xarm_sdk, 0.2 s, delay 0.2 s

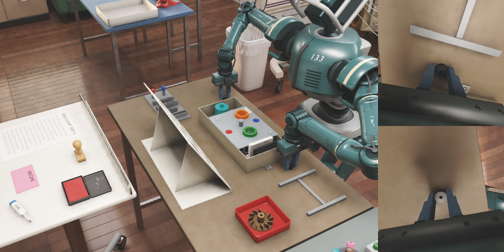R 251 -362 15, 1 -1 -100, -99 12 -1, 24. L 277 174 15, 0 0 -100, 100 5 0, 27. Base. Camera 1047 1027 1008, -32 -74 -59, -90 43 -4
right.set_servo_cartesian([251.1, -362.5, 15.1, -179.6, -0.2, -96.8])
right.set_gripper_position(182)
left.set_servo_cartesian([276.8, 173.8, 14.7, -180.0, -0.2, 92.9])
left.set_gripper_position(210)
base.move(0.0, 0.0, 0.0)

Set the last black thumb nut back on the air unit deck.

right.set_servo_cartesian([252.4, -361.6, 22.6, -179.6, -0.2, -93.5])
right.set_gripper_position(0)
left.set_servo_cartesian([276.8, 173.3, 20.7, -179.9, -0.2, 95.9])
left.set_gripper_position(0)
base.move(0.0, 0.1, 0.0)
